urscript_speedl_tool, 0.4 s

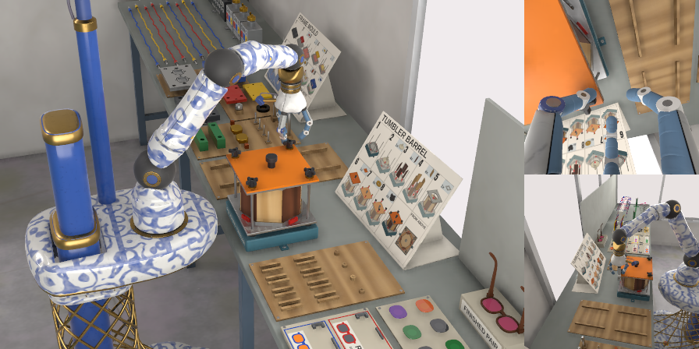R 86 1127 2032, 1 100 0, 50 0 86, 50, tips 0 -34 147, 28 17 146, -28 16 147. Base. Camera 1349, 0 53 85, 100 0 0

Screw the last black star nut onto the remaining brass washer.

speedl(in_tool([-0.057, 0.027, 0.001, 0.00, 0.02, -0.05]), a=5)
rq_move(170)
set_thumb([0.000, 0.000, 0.000])
set_index([0.000, 0.000, 0.000])
set_middle([0.000, 0.000, 0.000])
set_base([0.000, 0.000, 0.000])
